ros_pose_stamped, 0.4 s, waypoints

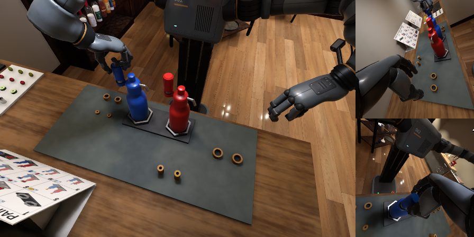R 513 -167 299, 1 1 -100, -77 63 0, 33, tips 17 21 123, 26 71 124, 6 70 124, -13 40 67. L 540 368 308, 0 0 -100, -51 86 0, 48, tips 17 -15 124, 26 -79 124, 6 -79 125, -13 -40 66. Base. Camera 910 147 704, -54 -13 -83, -28 96 4
right_pose: {position: {x: 0.5132, y: -0.1668, z: 0.2990}, orientation: {x: -0.429, y: 0.903, z: 0.003, w: 0.009}}
right_gripper: {position: 0.0326}
right_thumb: {thumb_x: 0.0168, thumb_y: 0.0213, thumb_z: 0.1235}
right_index: {index_x: 0.0257, index_y: 0.0712, index_z: 0.1244}
right_middle: {middle_x: 0.0056, middle_y: 0.0695, middle_z: 0.1244}
right_ring: {ring_x: -0.0131, ring_y: 0.0404, ring_z: 0.0667}
left_pose: {position: {x: 0.5396, y: 0.3681, z: 0.3078}, orientation: {x: -0.265, y: 0.964, z: 0.000, w: 0.001}}
left_gripper: {position: 0.0476}
left_thumb: {thumb_x: 0.0168, thumb_y: -0.0147, thumb_z: 0.1236}
left_index: {index_x: 0.0264, index_y: -0.0786, index_z: 0.1244}
left_middle: {middle_x: 0.0056, middle_y: -0.0788, middle_z: 0.1246}
left_ring: {ring_x: -0.0131, ring_y: -0.0402, ring_z: 0.0664}
base: {forward: 0.0000, left: 0.0000, turn_left: 0.000}

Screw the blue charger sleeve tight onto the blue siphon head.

right_pose: {position: {x: 0.5132, y: -0.1667, z: 0.2990}, orientation: {x: -0.429, y: 0.903, z: 0.003, w: 0.009}}
right_gripper: {position: 0.0180}
right_thumb: {thumb_x: 0.0177, thumb_y: 0.0338, thumb_z: 0.1217}
right_index: {index_x: 0.0255, index_y: 0.0642, index_z: 0.1236}
right_middle: {middle_x: 0.0056, middle_y: 0.0613, middle_z: 0.1228}
right_ring: {ring_x: -0.0131, ring_y: 0.0404, ring_z: 0.0657}
left_pose: {position: {x: 0.5396, y: 0.3682, z: 0.3077}, orientation: {x: -0.265, y: 0.964, z: 0.000, w: 0.001}}
left_gripper: {position: 0.0471}
left_thumb: {thumb_x: 0.0167, thumb_y: -0.0147, thumb_z: 0.1235}
left_index: {index_x: 0.0263, index_y: -0.0790, index_z: 0.1245}
left_middle: {middle_x: 0.0056, middle_y: -0.0794, middle_z: 0.1246}
left_ring: {ring_x: -0.0132, ring_y: -0.0401, ring_z: 0.0665}
base: {forward: 0.0000, left: 0.0001, turn_left: 0.000}
